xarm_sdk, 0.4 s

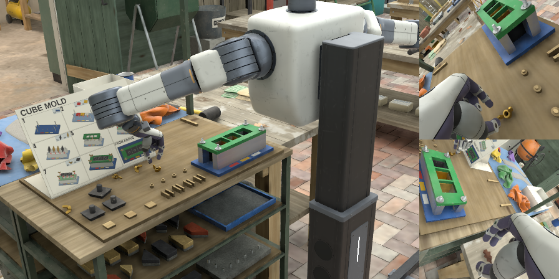R 398 -376 203, 0 0 -100, 74 67 0, 35, tips 15 22 125, 24 71 125, 6 72 125, -10 40 66, -22 39 60. L 539 162 57, 0 0 -100, -5 100 0, 11, tips 15 -28 124, 15 -65 126, 6 -44 74, -10 -40 66, -22 -39 60. Base. Camera -837 1092 861, 69 -59 -41, -67 -75 -4
right.set_servo_cartesian([397.9, -376.4, 203.1, 180.0, 0.0, 132.4])
right.set_gripper_position(306)
right.move_thumb(15.3, 22.0, 124.6)
right.move_index(24.0, 71.4, 125.5)
right.move_middle(6.0, 71.6, 125.1)
right.move_ring(-9.7, 40.3, 65.9)
right.move_little(-21.6, 38.7, 59.8)
left.set_servo_cartesian([539.3, 161.7, 57.4, -179.9, -0.1, -177.1])
left.set_gripper_position(99)
left.move_thumb(14.9, -28.3, 124.3)
left.move_index(15.1, -65.1, 125.6)
left.move_middle(6.4, -43.8, 74.1)
left.move_ring(-9.8, -40.3, 66.0)
left.move_little(-21.6, -39.3, 60.0)
base.move(0.0, 0.0, 0.0)

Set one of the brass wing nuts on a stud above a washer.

right.set_servo_cartesian([397.8, -375.9, 203.4, 180.0, 0.0, 132.4])
right.set_gripper_position(309)
right.move_thumb(15.2, 22.1, 124.6)
right.move_index(24.0, 71.3, 125.5)
right.move_ring(-9.7, 40.3, 65.5)
right.move_little(-21.4, 38.6, 59.8)
left.set_servo_cartesian([539.0, 165.4, 53.6, -179.9, 0.0, -171.9])
left.set_gripper_position(95)
left.move_thumb(14.4, -28.7, 124.7)
left.move_index(14.6, -65.0, 126.0)
left.move_middle(6.3, -43.9, 74.2)
left.move_ring(-10.3, -40.1, 66.5)
left.move_little(-21.4, -39.3, 60.2)
base.move(0.0, -0.1, 0.0)
